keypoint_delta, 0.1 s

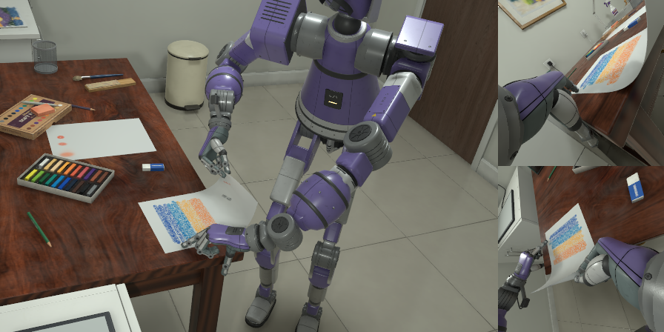R 46 868 1324, 55 30 -78, -69 69 -22, 0, tips 15 40 125, 16 53 126, 7 44 67, -10 42 59. L 18 954 1068, -44 90 -1, 88 42 -23, 72, tips 15 12 123, 15 -106 124, 6 -44 74, -10 -40 66. Camera 941, 7 53 84, 99 -13 0

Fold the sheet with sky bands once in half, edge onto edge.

R489494495501495499505499503t501509497i501492497m500500500r500499501 L500500500496499501504503499t500500500i500500500m500501500r500500500
